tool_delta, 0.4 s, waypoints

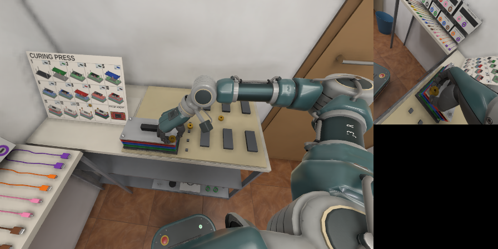R -53 463 279, 0 100 0, -98 0 -20, 19, tips 14 31 123, 24 64 125, 6 65 125, -10 42 56, -22 41 51. Base. Head -17 53. Camera 572, 0 80 59, 100 0 0

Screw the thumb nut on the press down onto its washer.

R501501500499500575486t503512496i498493498m500492497r500501500l500500500 B500500500 E500500
